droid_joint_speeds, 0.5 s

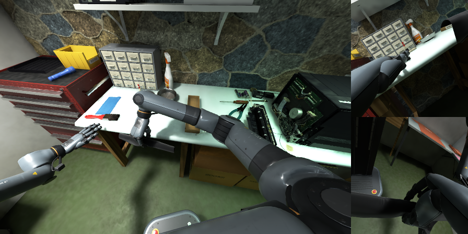R joints 60 20 -53 83 96 -93 -68, 475 68 845, -4 -7 -100, -74 68 -2, 13, tips 12 25 124, 25 63 126, 6 45 63, -14 43 56. L joints 36 85 -82 92 42 29 40, 569 363 777, 32 -38 -87, -76 44 -48, 27, tips 58 -103 74, 33 -141 99, 6 -153 102, -22 -144 96. Torso joints 599. Base. Head -11 46. Camera 130 -16 1355, 68 -14 -72, -20 -98 0

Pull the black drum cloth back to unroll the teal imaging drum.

[0.01, -0.01, 0.00, -0.02, 0.00, -0.01, -0.02, 1.00, 0.000, -0.012, 0.005, 0.001, 0.010, 0.006, 0.000, 0.000, 0.000, 0.000, 0.000, 0.000, 0.00, 0.00, 0.00, 0.00, 0.00, 0.00, 0.00, 0.72, 0.000, 0.000, 0.000, 0.000, 0.000, 0.000, 0.000, 0.000, 0.000, 0.000, 0.000, 0.000, 0.000, 0.000, 0.000, 0.000, 0.00, 0.00]
